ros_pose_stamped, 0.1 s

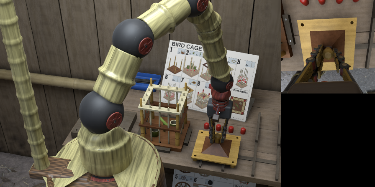R 467 -319 85, 3 0 -100, -7 -100 0, 26. Base. Camera -889 -359 1261, 79 20 -58, 22 -97 -4
pose: {position: {x: 0.4666, y: -0.3189, z: 0.0848}, orientation: {x: -0.999, y: 0.033, z: -0.013, w: 0.001}}
gripper: {position: 0.0257}
base: {forward: 0.0000, left: 0.0000, turn_left: 0.000}

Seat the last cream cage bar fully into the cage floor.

pose: {position: {x: 0.4664, y: -0.3182, z: 0.0760}, orientation: {x: -0.999, y: 0.034, z: -0.015, w: -0.001}}
gripper: {position: 0.0459}
base: {forward: 0.0001, left: 0.0000, turn_left: 0.000}
